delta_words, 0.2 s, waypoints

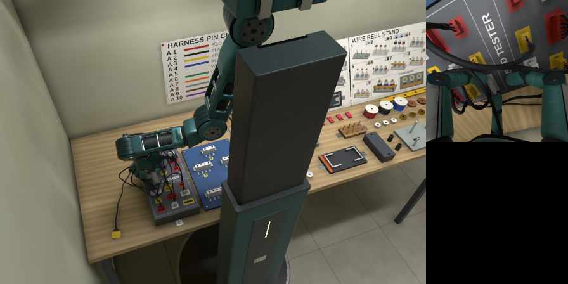R -203 1094 800, 2 100 0, -55 1 -84, 36, tips 0 -26 136, 22 13 137, -23 13 136. Base. Camera 1924, 1 75 67, 100 -2 0

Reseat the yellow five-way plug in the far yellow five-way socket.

R right 1 up 1 away 1 tipnear 2 tipright 1 open 3t500497499i501501500m500500500
